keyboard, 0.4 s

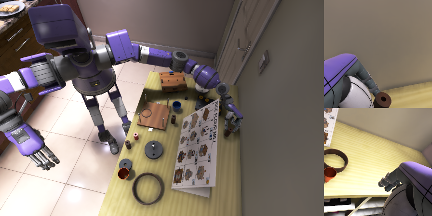R -403 612 220, 0 100 0, 67 0 -74, 96, tips 15 -12 123, 21 106 124, 4 106 125, -13 107 122. L 378 836 420, -27 65 -71, -93 0 36, 11, tips 15 -28 124, 15 -62 125, 7 -44 64, -10 -42 57. Base. Camera 1786, 1 83 55, 100 -1 0

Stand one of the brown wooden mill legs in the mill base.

L> a23 r89 w2 e7 x11 middle 0 -1 -1 ring 0 -1 -1
